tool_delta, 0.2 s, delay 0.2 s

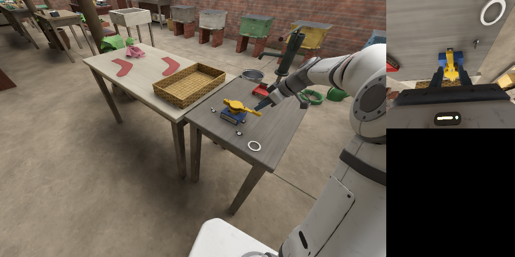R 299 408 538, -38 86 33, -66 0 -75, 36. Base. Camera 536, 0 72 70, 100 0 0

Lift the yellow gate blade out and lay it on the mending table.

R505500509500500500494 B500500500
